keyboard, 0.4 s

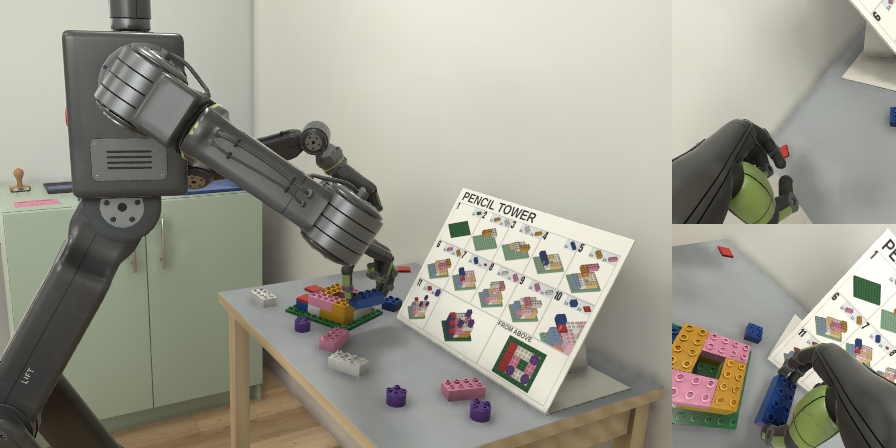R 69 466 1248, 0 100 -1, 84 0 54, 57, tips 15 12 125, 24 84 125, 6 84 125, -10 41 58, -21 40 53. L 65 405 1552, 1 100 0, -99 1 -14, 2, tips 18 -35 107, 18 -60 108, 6 -43 74, -10 -40 66, -22 -39 60. Base. Camera 549, 1 26 97, 100 -3 0

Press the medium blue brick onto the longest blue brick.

R> a61 r18 w88 q12 x15 ring -1 1 -2 little -1 2 -2 L> x1
